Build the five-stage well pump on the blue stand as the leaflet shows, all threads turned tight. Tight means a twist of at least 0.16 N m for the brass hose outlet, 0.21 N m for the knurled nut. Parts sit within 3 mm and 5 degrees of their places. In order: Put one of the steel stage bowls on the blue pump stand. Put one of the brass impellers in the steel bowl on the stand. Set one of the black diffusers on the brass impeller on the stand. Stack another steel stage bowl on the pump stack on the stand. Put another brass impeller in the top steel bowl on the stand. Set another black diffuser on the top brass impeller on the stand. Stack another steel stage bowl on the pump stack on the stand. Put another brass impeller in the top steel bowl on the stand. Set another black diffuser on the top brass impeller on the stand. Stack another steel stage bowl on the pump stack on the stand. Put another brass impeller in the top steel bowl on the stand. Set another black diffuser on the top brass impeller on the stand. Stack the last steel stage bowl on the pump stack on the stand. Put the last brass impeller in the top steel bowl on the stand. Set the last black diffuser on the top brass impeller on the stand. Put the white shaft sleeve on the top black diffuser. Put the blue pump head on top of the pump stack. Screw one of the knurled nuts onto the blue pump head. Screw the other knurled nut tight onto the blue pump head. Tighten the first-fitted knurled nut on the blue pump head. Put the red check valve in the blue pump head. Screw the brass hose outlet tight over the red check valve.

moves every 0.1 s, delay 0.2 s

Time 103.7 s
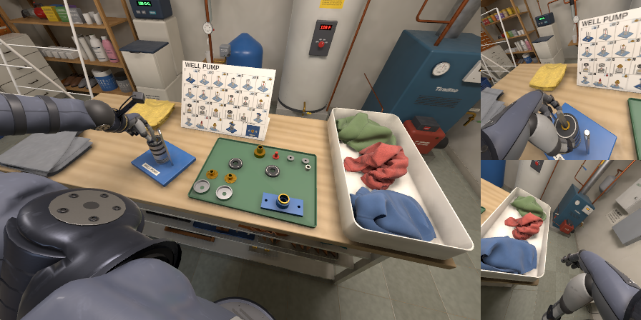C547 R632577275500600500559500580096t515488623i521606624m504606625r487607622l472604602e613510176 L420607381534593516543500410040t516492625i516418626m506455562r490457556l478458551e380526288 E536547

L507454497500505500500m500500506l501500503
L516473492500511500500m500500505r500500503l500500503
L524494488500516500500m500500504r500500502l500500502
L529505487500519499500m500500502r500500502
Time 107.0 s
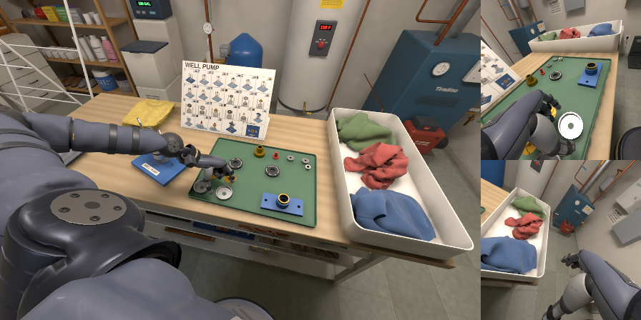C547 R632577275500600500559500580096t515488623i521606624m504606625r487607622l472604602e613510176 L483634345520593469416500445046t515495625i515412626m506456574r490460566l478461560e390552317 E536547

L501511497
L500507499
hold
hold
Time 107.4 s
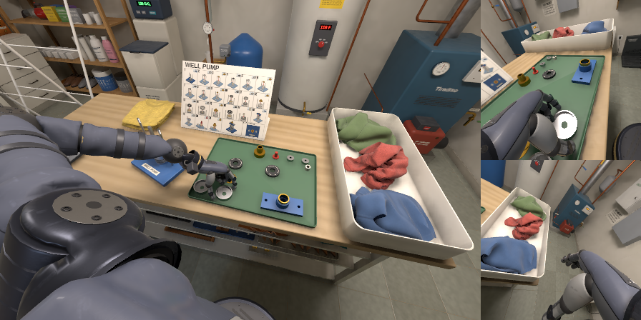C547 R632577275500600500559500580096t515488623i521606624m504606625r487607622l472604602e613510176 L484640343519593468413500450046t515495625i515412626m506456574r490460566l478461560e392555319 E536547

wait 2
Lt500497500i500503500
Lt500496500i500504500
Li500504500
Lt500497500i500504500
Lt500497500i500504500
Lt500497500i500505500
Lt500497500i500505500
Lt500501500i500501500
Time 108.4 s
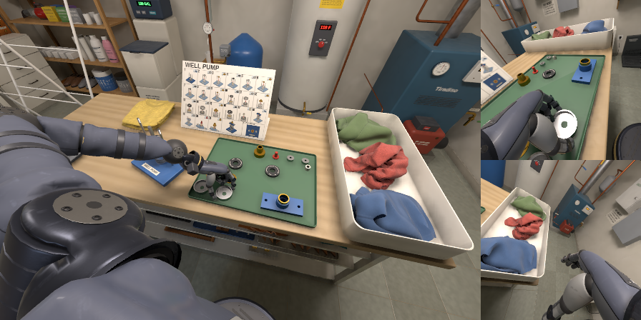C547 R632577275500600500559500580096t515488623i521606624m504606625r487607622l472604602e613510176 L484640343519593468414500450036t515489625i515419626m506456574r490460566l478461560e392555319 E536547

Lt501495500i501505500m500500499r500500499l500500499
Lt501489499i501510499m500500497r500500497l501500497
L500498500t501485498i501514498
L500487500m500500497r500500497l501499497
L499475501t500484498i501516498m500500497r500500497l501499497
L495465502500498500500m500500497
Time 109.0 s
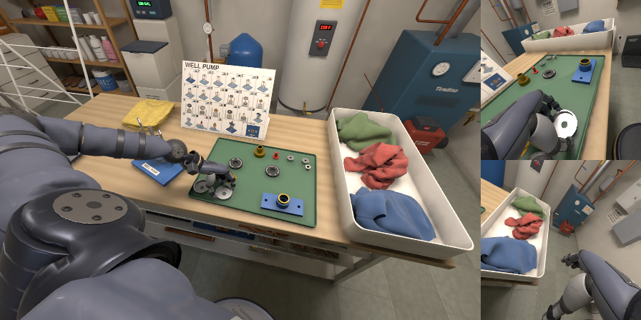C547 R632577275500600500559500580096t515488623i521606624m504606625r487607622l472604602e613510176 L484639343519593468414500450034t515488624i515421625m506456571r490460563l479461557e392555319 E536547

L490459505500494500500m500500497r500500497l500500498
L482458510500488500500m500500497l500500498
L475462513499484500500m500500497r500499497l500500498
L471466516499482500500e485479469
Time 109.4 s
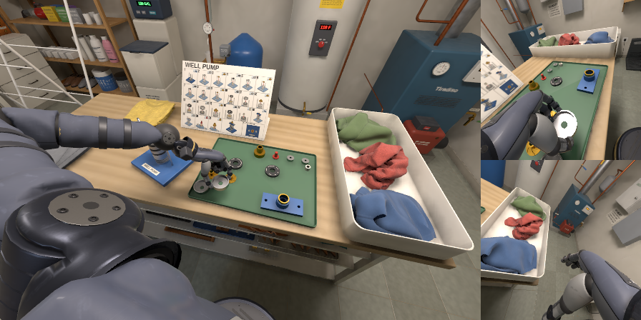C547 R632577275500600500559500580096t515488623i521606624m504606625r487607622l472604602e613510176 L481624345521593469417500444034t515488624i515421625m506456567r490460560l479460554e388548314 E536547

L470468516500481500500m500500497r500499498l500499498
L470469516500481500500
L471470516500481500500
L471471516500481500500m500499499r500499499l500499499
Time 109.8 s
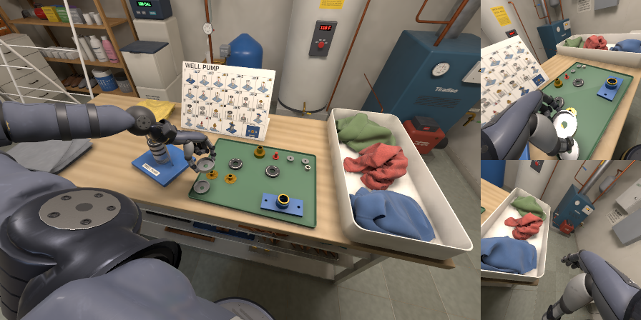C547 R632577275500600500559500580096t515488623i521606624m504606625r487607622l472604602e613510176 L469610352529593476435500424034t515488624i515421625m506456564r490459557l479460552e381539301 E536547

L471473516500481500500
L470476517500480500500
L470478517500480500500
L471481516500481500500
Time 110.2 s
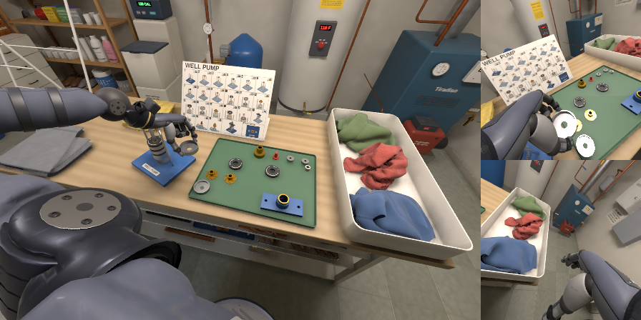C547 R632577275500600500559500580096t515488623i521606624m504606625r487607622l472604602e613510176 L458599358534593484456500410034t515488624i515421625m506455562r490458556l478459551e379531289 E536547

L471485515500481500500
L471488516500481500500
L471491516500481500500
L471494516500481500500
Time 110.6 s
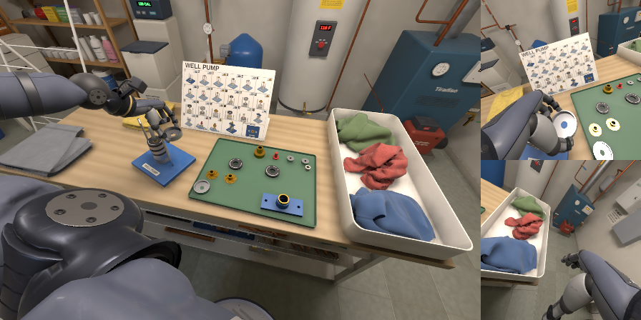C547 R632577275500600500559500580096t515488623i521606624m504606625r487607622l472604602e613510176 L444590367538593495488500401034t515488624i515421625m506455562r490458556l478459551e379523282 E536547

L471497516500481501500
L472498515500481501500
L473498515500481500500
L475498514500483500500
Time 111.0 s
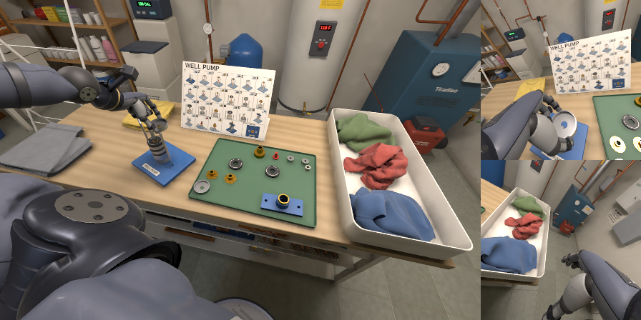C547 R632577275500600500559500580096t515488623i521606624m504606625r487607622l472604602e613510176 L433588373537593504512500401034t515488624i515421625m506455562r490458556l478459551e382516280 E536547

L479500511500486500500
L485503508500490500500
L491506505500494500500
L496505502500497501500e502499503
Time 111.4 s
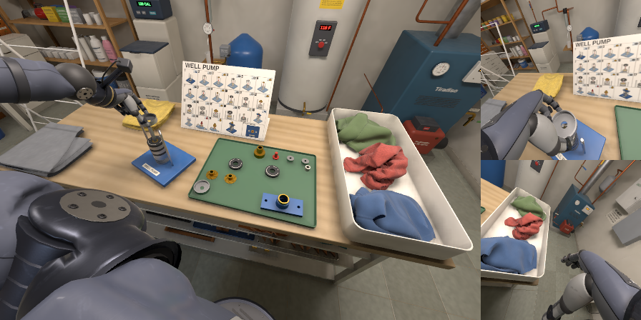C547 R632577275500600500559500580096t515488623i521606624m504606625r487607622l472604602e613510176 L423587380535593513536500407034t515488624i515421626m506455562r490458556l478459551e383514282 E536547

L499502500
hold
hold
L499506500
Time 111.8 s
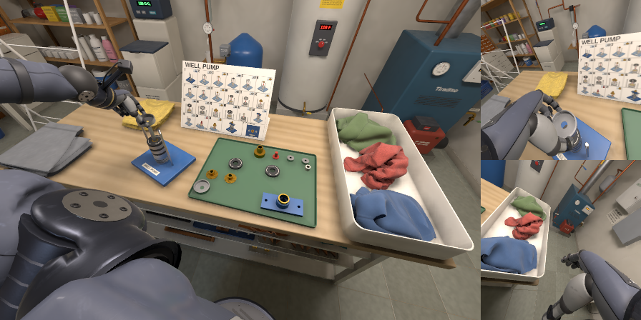C547 R632577275500600500559500580096t515488623i521606624m504606625r487607622l472604602e613510176 L420589381534593515542500409034t515488624i515421626m506455562r490458556l478459551e384514283 E536547

L499513501501499500500
L500515501
L501514501
L500514500
